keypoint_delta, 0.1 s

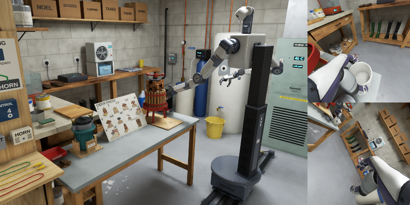R 755 549 2383, -19 91 37, -95 -27 17, 60, tips 15 9 125, 24 84 126, 6 84 125, -10 40 66, -21 40 59. L 73 709 2187, -3 90 44, 100 -1 9, 74, tips 16 -3 124, 24 -93 125, 6 -92 125, -10 -40 66, -22 -39 59. Base. Camera 781, 0 30 95, 100 0 0

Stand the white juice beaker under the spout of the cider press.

R500500500496499501504501499t500500500i500500500m500500500r500500500l500500500 L500500500484500498516500501t500490501i500504501m500504500r500500498l501500499 B500500500
